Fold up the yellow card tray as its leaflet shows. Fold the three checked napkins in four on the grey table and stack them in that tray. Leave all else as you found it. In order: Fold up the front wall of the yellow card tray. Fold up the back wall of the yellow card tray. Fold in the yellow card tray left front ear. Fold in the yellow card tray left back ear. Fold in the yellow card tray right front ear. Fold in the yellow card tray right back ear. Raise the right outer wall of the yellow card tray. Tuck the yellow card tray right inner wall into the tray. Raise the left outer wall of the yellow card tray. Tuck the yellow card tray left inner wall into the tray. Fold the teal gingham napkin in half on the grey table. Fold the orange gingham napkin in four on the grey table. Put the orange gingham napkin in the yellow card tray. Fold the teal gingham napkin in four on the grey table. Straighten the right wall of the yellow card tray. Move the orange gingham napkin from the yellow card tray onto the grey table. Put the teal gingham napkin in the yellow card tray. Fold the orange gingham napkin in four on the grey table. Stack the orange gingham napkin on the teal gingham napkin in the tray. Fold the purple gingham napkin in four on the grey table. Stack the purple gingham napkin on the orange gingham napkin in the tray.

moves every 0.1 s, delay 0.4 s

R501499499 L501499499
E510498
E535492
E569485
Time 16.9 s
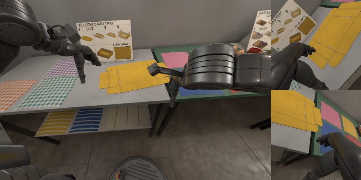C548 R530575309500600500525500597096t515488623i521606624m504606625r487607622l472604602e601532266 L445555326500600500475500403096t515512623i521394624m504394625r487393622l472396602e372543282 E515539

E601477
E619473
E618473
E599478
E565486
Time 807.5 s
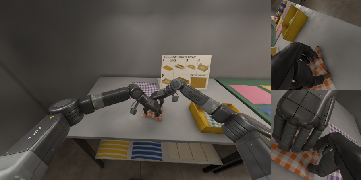C538 R530624358499600501403499525038t515520624i521573626m504573625r488574621l473575609e593580288 L519622339505598520403500526046t515483624i521423626m504422625r487423622l473421609e424575306 E502534

Ri500500499 L489499502
L488500502
L488499502
L489499502
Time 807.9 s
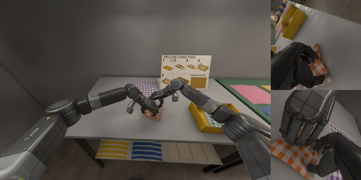C538 R530624358499600501403499525038t515520624i521573626m504573625r488574621l473575609e593580288 L515623340505598520403500526046t515483624i521423626m504422625r487423622l473421609e421576305 E502534

L490499501
L490499501
Ri501500501 L491499501
L493499501
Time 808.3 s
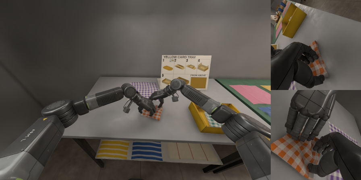C538 R530624358499600501403499525038t515520624i520573625m504573625r488574621l473575609e593580288 L511623341505598520403500526046t515483624i521423626m504422625r487423622l473421609e418576304 E502534

hold
L498499500
hold
hold
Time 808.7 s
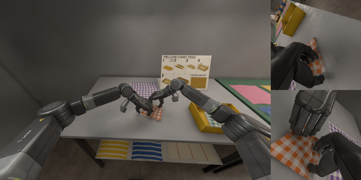C538 R530624358499600501403499525038t515520624i521573625m504573625r488574621l473575609e593580288 L507623342505598520403500526046t515483624i521423626m504422625r487423622l473421609e415576303 E502534

R499497499i499500500 L499495499
R499495499 L499491499
R500492499 L500485499e500489503
R500490499 L502482498
R500488499 L507482497
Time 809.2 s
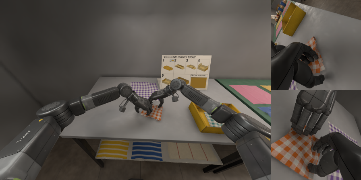C538 R530624358499600501403499525038t515520624i521573626m504573625r488574621l473575609e593580288 L506623342505598520403500526046t515483624i521423626m504422625r487423622l473421609e414576303 E502534

R500487499 L513485495500501500500
R502487499i501500500 L518490494
R503488498 L521492494
R505488498500501500500 L521494493
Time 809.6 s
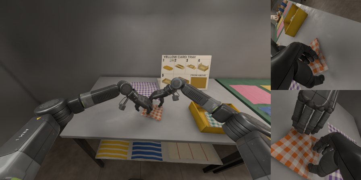C538 R530622358500600501403499525038t515520624i520573626m504573625r488574621l473575609e593579288 L506619342505598520403500526046t515483624i521423626m504422625r487423622l473421609e414573304 E502534

R506489497 L521494493500501500500
R507490497500501500500 L520495493
R508492497500501499500 L521494494
R508492497 L521494493500501500500
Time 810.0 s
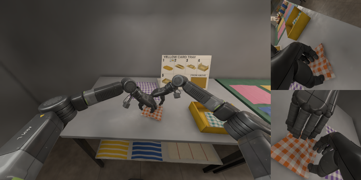C538 R531617357500600501403499525038t515520624i521573626m504573625r488574621l473575609e594577288 L513614340505598520404500526046t515483624i521423626m504422625r487423622l473421609e419571306 E502534

R508492496500501500500 L520494493
R508492497499501500500 L519495493
R507493497499502500500 L517495494e515495502
R505494498 L514496495501501500500e513495501
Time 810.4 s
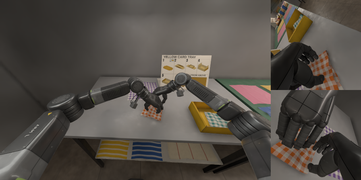C538 R534614357500600501404500527038t515520624i521573626m504573625r488574621l473575609e596575287 L521613338505598520404500527046t515483624i521423626m504422625r487423622l473421609e426570307 E502534

R504495498 L510496497e510496501
hold
L501499499
L499498499500500499500
